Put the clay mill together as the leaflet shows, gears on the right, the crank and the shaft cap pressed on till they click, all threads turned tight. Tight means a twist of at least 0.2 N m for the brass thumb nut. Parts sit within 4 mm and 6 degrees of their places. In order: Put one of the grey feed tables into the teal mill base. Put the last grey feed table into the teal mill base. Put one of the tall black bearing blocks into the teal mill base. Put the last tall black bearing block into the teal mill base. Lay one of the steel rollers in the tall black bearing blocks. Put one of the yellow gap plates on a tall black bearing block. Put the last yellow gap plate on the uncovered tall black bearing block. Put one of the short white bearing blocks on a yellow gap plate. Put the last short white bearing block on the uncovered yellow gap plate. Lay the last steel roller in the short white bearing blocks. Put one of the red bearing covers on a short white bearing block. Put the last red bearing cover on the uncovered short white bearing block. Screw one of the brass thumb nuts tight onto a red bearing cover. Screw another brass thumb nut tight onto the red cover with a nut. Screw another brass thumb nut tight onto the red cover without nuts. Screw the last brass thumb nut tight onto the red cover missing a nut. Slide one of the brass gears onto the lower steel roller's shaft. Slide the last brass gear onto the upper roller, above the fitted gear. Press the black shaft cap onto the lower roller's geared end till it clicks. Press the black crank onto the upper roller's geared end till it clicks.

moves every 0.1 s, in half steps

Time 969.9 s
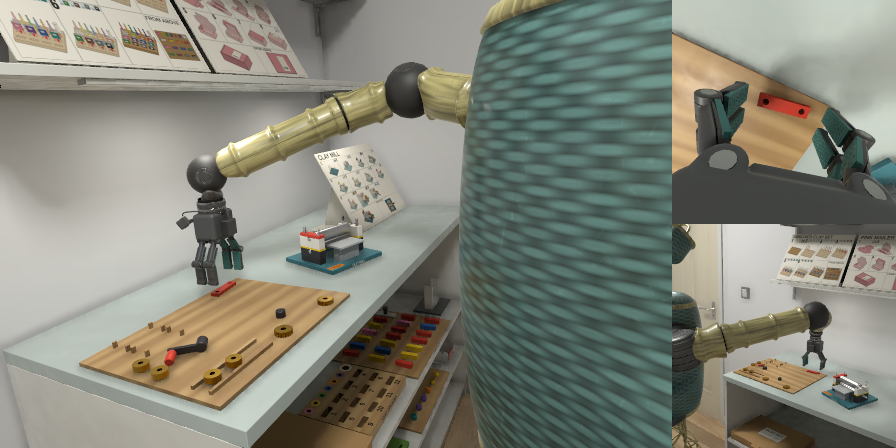C514 R428587500500600500534500594092e542492505

R502512499
R504528501
R502532500
R502526500
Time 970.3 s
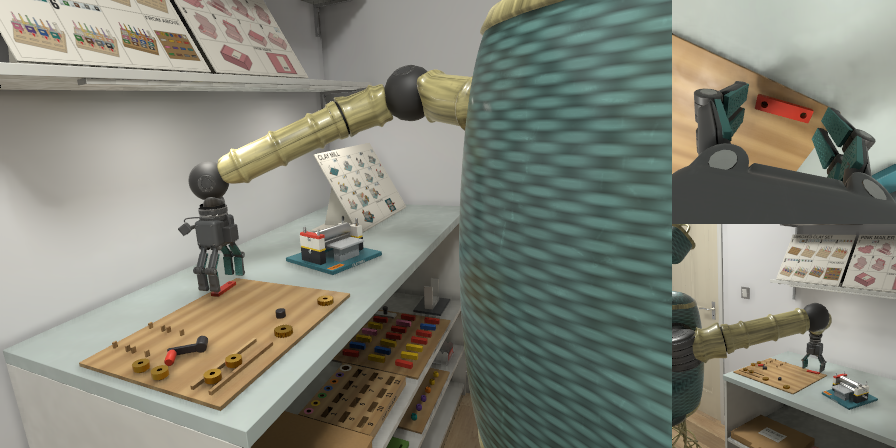C514 R429592500500600499534501594092e542494505

R502516500
R502508500
R500502500
hold
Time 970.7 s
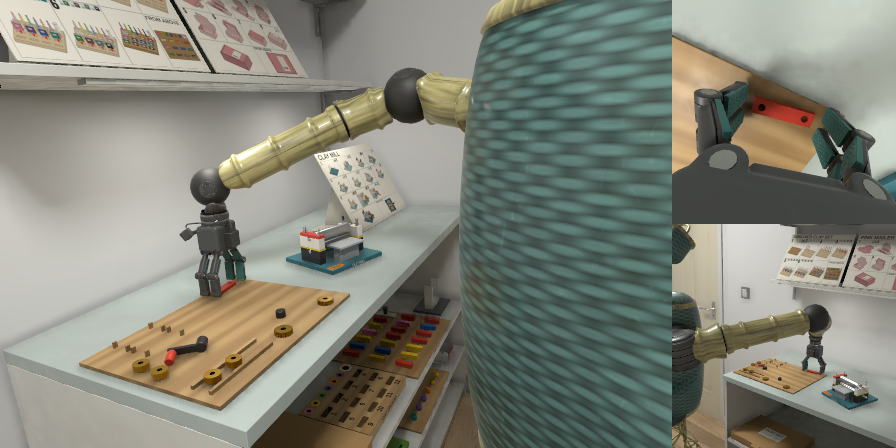C514 R429594500500600500534500594092e541495505

R498500500500500500460
R500500500500500500460
R499500498500500500460
R499498498502500500460
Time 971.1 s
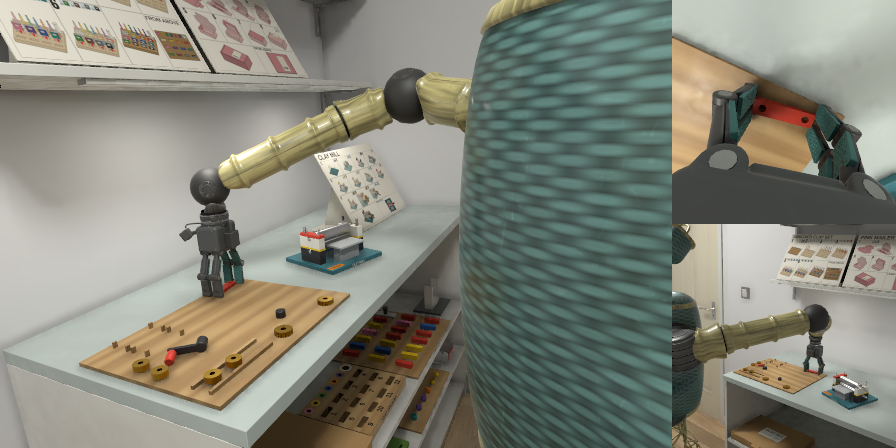C514 R429594500500600500534500594075e541495505

R499500498500500500490
R500500500500500500490e501506502
R500500500500500500490e503506503
hold
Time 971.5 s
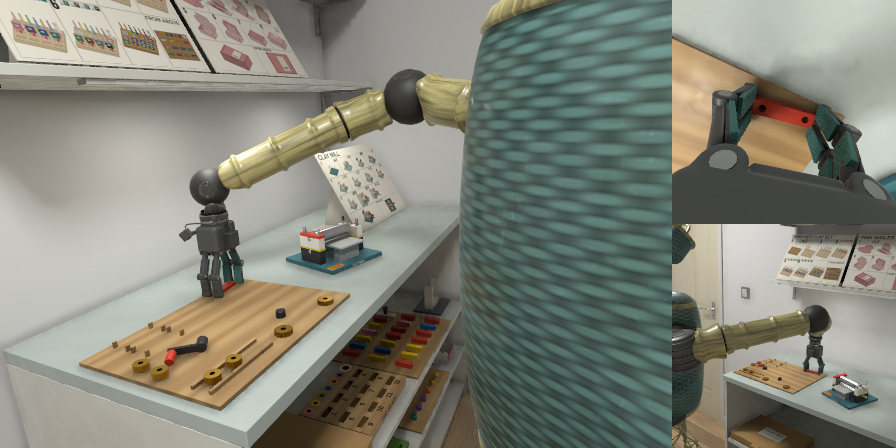C514 R429594500500600500534500594075e541496505

hold
hold
hold
R505480503
R510460509500496500500
